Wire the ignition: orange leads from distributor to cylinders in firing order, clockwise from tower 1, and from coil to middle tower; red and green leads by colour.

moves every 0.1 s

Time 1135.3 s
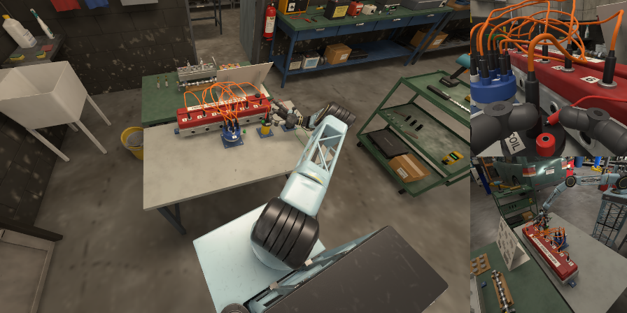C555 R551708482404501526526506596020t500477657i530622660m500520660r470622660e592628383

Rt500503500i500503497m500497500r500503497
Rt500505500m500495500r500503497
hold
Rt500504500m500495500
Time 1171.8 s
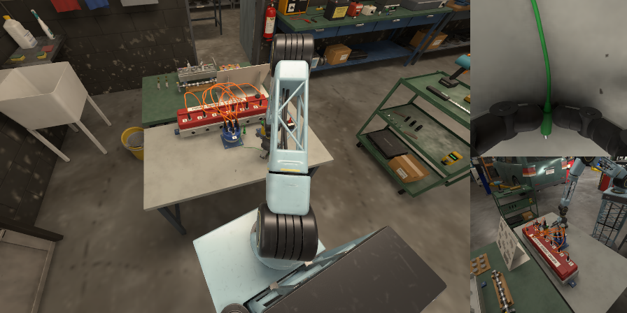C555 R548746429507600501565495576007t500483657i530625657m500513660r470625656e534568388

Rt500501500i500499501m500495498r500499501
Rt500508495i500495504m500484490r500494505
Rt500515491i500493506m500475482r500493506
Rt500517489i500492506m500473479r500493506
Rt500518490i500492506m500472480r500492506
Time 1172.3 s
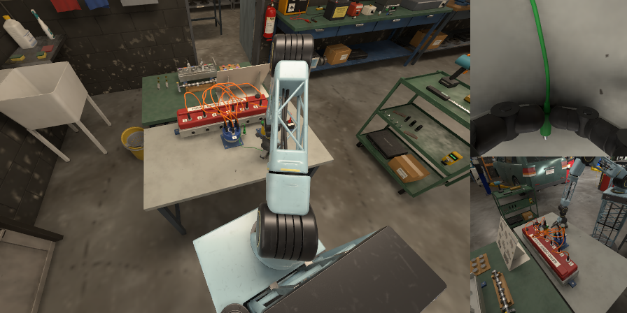C555 R548746429507600501565494576003t500484656i530618662m500510658r470619662e534569388

Ri500492506r500492506
Ri500492505m500472481r500492506
Ri500492505r500492505
Ri500492505r500492505
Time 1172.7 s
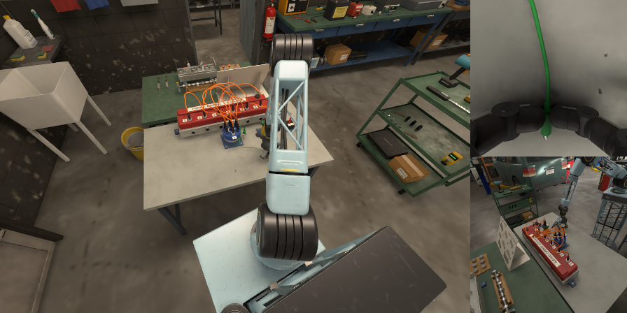C555 R548746429508600502565494576002t500484656i530612666m500510659r470610669e534568388

Ri500492505m500472480r500493504
Ri500492505r500492505
R499500499
R499490499i500492505
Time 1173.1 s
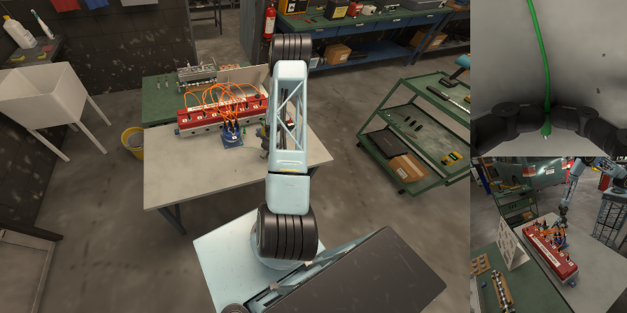C555 R548746429508600502565493576002t500485656i530610668m500510659r470606671e533568388

R499477500499501502500
R500461503503506506500i500492505
R500452506507511510500i500492504
R501453510511515512500
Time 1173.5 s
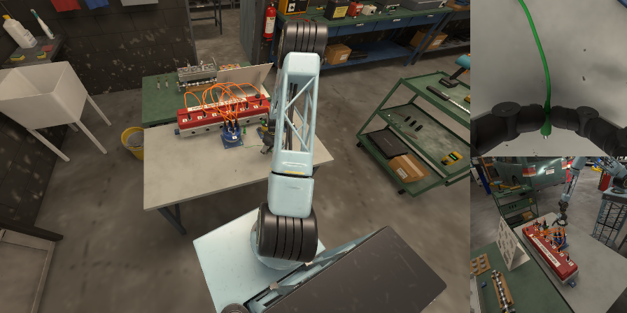C555 R547733430502600506571494570002t500485656i530600674m500510659r470601674e541557380

R500460512513517512500
R499465514515518512500i500497501
R499465515516518512500
R499463517518519512500
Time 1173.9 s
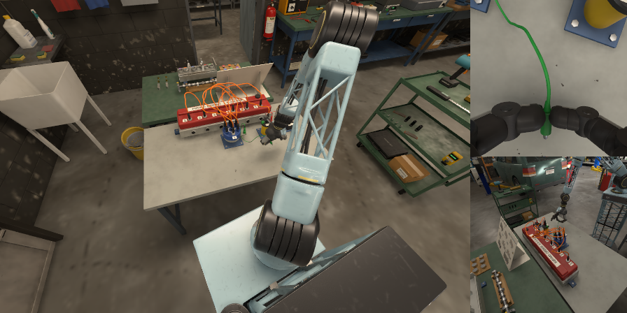C555 R547717436491596526586495550002t500485656i530595676m500510659r470601674e558546368

R498462520520521511500
R497461523523523510500
R496461525524523508500
R495462526525524506500
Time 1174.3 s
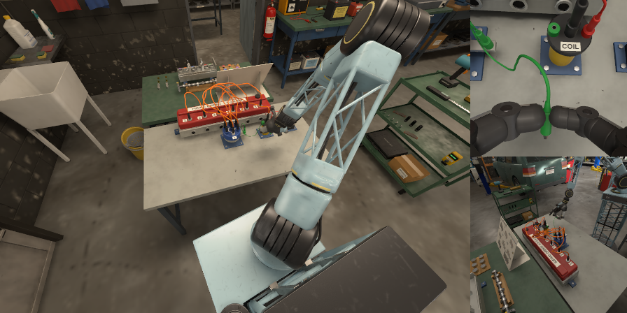C555 R546702446492583555598496521002t500485656i530594676m500510659r470601674e572542357

R494464528526524504500
R492467528526524502500
R493470528526523499500
R493473528525523497500
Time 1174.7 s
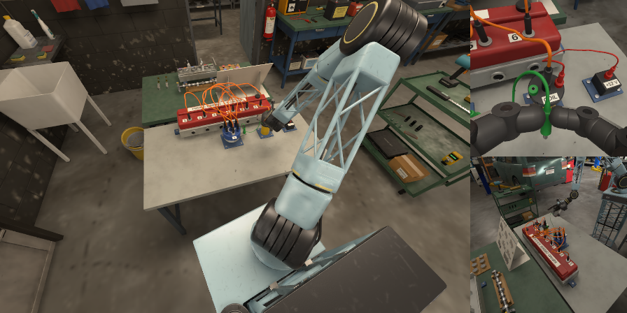C555 R544687457511560579599498488002t500485656i530594676m500510659r470601674e570544360

R493478528525524494500
R493482528525524492500
R492490527524524490500
R492497526523524489500
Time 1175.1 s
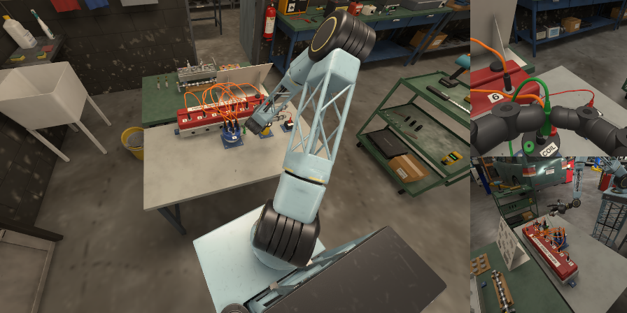C555 R542679468541531586590499457002t500485656i530594676m500510659r470601674e558556376

R493511523519522489500
R494527519515517490500
R495538514512513492500
R497544509507508495500
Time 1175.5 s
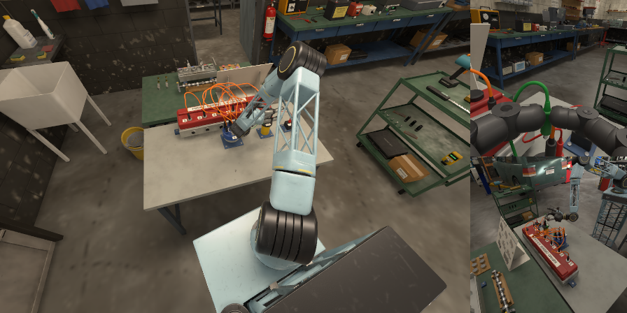C555 R541687476564507577577500436002t500485656i530594676m500510659r470601674e544581392

R497545505
R499539501501500499500
R500530499t500519489m500470478
R500517500
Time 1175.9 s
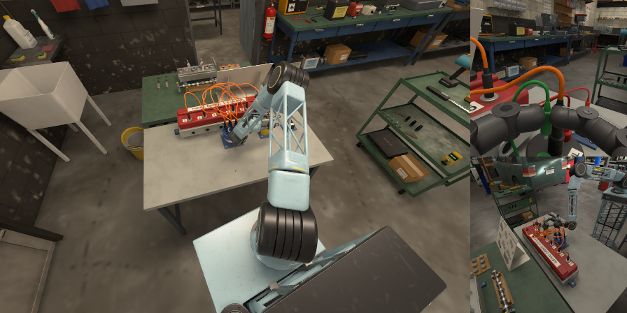C555 R540702477566503575575500434002t500485656i530594676m500510659r470601674e540597398

hold
R500500500
hold
hold
R499500499
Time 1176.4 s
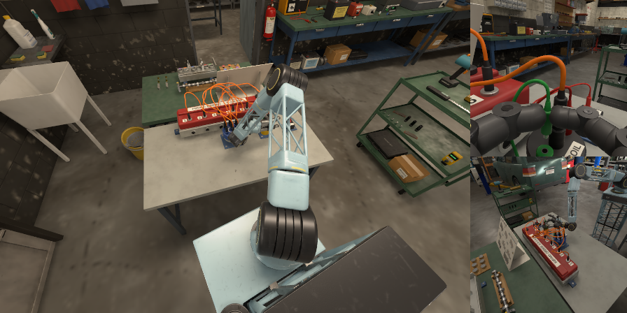C555 R540704477566503575575500434002t500485657i530594676m500511660r470601674e540598399

R498502498
R497504498499500501500
R497505497e503503500
R498505498
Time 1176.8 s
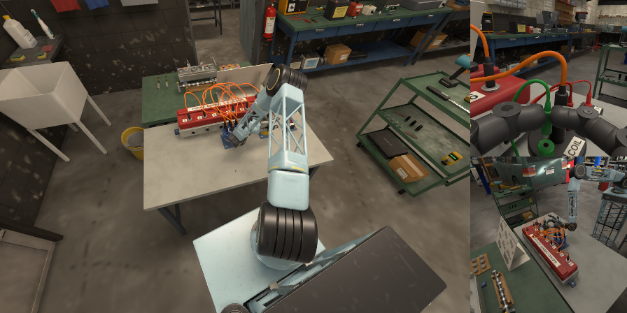C555 R539705476566504575575500434002t500485657i530594676m500511660r470601674e540599399

R500506500
R501505502
R502505502
R502505501
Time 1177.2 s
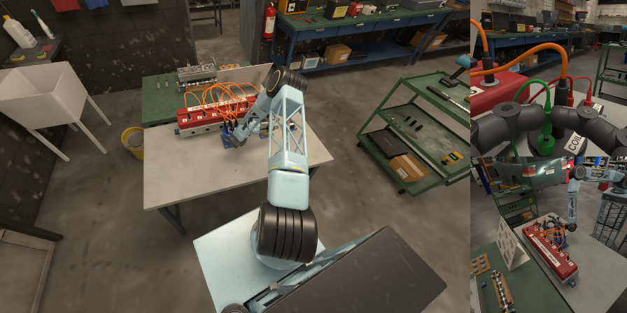C555 R540707477566504575575500434002t500485657i530594676m500511660r470601674e540601399

R501505502
R500506501
R500506500
R500508500
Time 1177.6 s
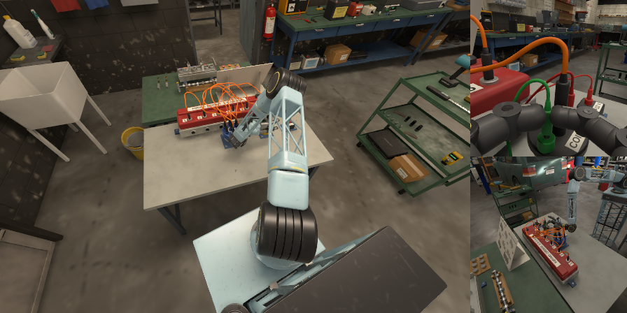C555 R540709477566504575575500434002t500485657i530594676m500511660r470601674e540603400

R500509500
R500510499
R500511499
hold
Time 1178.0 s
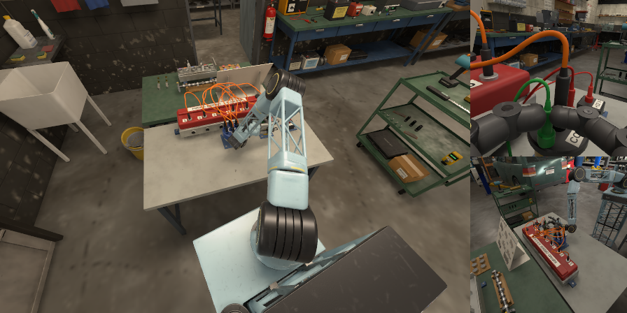C555 R540710477566504575575501434002t500485657i530594676m500511660r470601674e540604400

hold
hold
R500503500t500517489i500502499m500471479r500501499
R500500500t500507495i500513493m500486489r500510494
R498499497t500493501i500525485m500505498r500519487
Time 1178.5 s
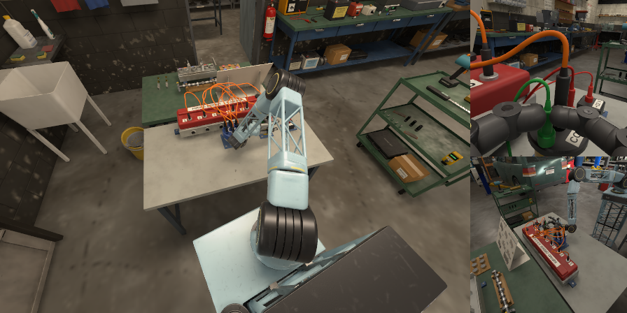C555 R540710477566505575575500434002t500485657i530598674m500511660r470603673e540604400

R494498494t500488501m500514500r500519486
R489495488t500487501i500515490m500516501r500515488
R485489483t500491501i500509493m500511502
R483474480t500497500
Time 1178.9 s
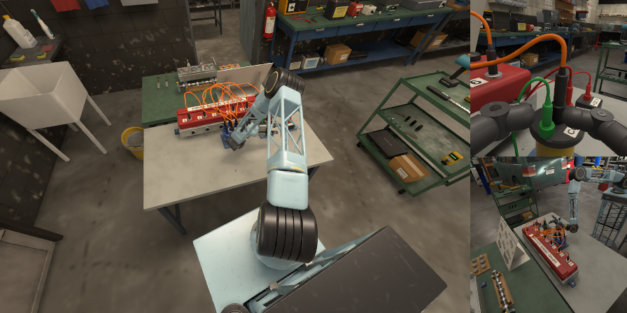C555 R536708473566505575575500434028t500473658i530622659m500525660r470624658e539602399

R482457480m500500501
R483445481i500501499m500499500
R485444481499499500500e505451484
R491449482498493502500e525453479
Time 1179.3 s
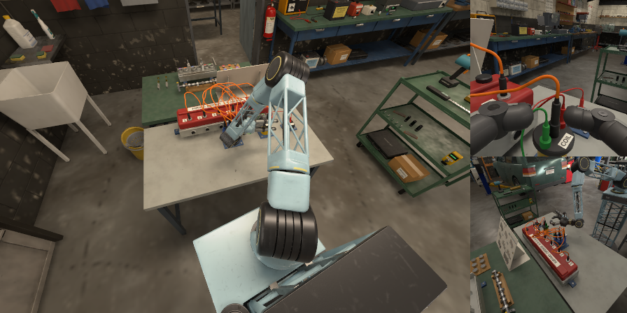C555 R529690465565505576576500435029t500473658i530624658m500525660r470625657e538585395

R496455482496486503500e538450473
R501460482495481504500i500502498e538444466
R505465483493477504500e536439458
R509472483492474504500
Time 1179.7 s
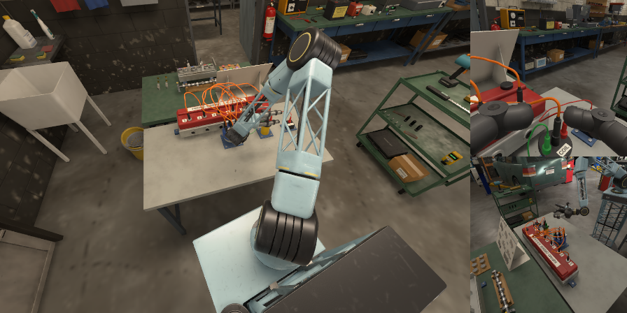C555 R528674458545514588589500454029t500473658i530623659m500525660r470625657e552563382

R515479484490473504500
R517485485490473503500
R518489487490474502500
R518493487490474501500
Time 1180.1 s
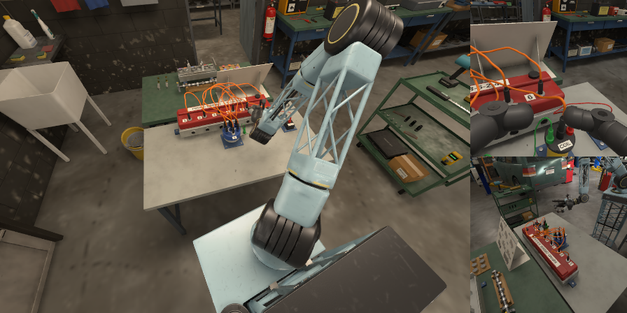C555 R533667453511527596599500488029t500473658i530623659m500525660r470625657e567544361

R519494488490475500500
R518496488491477500500
R516497489492479499500
R515498490492479499500
